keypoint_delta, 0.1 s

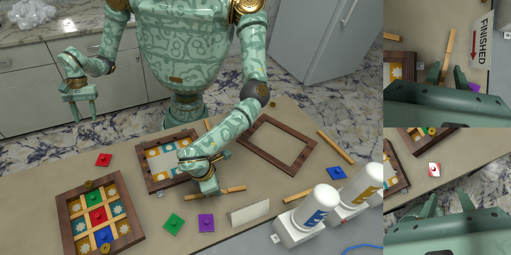R -391 628 613, 5 91 -42, -99 -2 -15, 50. L 90 707 373, 41 91 8, 20 -1 -98, 34. Base. Camera 761, 1 74 67, 100 -1 0

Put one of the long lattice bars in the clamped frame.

R500500500500501501500501501 L500501500 B500500500
